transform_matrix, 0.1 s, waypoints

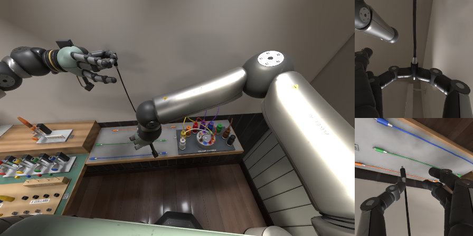R 460 194 1012, 41 33 -85, -63 77 0, 30, tips 0 -24 145, 23 34 147, 0 23 147, -23 41 147. L 492 223 1372, 16 -99 0, 99 16 1, 4, tips 0 12 128, 23 -78 145, 0 -9 130, -23 -84 143. Base. Camera 135 10 1513, 69 6 -72, 8 -100 0
right matrix: -0.658 -0.635 0.406 0.460 -0.542 0.773 0.330 0.194 -0.523 -0.003 -0.852 1.012; gripper: 0.030; thumb: 0.000 -0.024 0.145; index: 0.023 0.034 0.147; middle: 0.000 0.023 0.147; ring: -0.023 0.041 0.147
left matrix: 0.005 0.988 0.156 0.492 0.001 0.156 -0.988 0.223 -1.000 0.005 0.000 1.372; gripper: 0.004; thumb: 0.000 0.012 0.128; index: 0.023 -0.078 0.145; middle: 0.000 -0.009 0.130; ring: -0.023 -0.084 0.143
base: 0.000 0.000 0.000

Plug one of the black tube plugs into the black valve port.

right matrix: -0.653 -0.640 0.405 0.459 -0.546 0.769 0.334 0.193 -0.524 -0.003 -0.851 1.013; index: 0.023 0.035 0.147; middle: 0.000 0.023 0.146
left matrix: 0.002 0.988 0.155 0.492 0.010 0.155 -0.988 0.222 -1.000 0.004 -0.009 1.372; gripper: 0.000; thumb: 0.000 -0.003 0.118; middle: 0.000 0.017 0.109; ring: -0.023 -0.089 0.140
base: 0.000 0.001 0.000
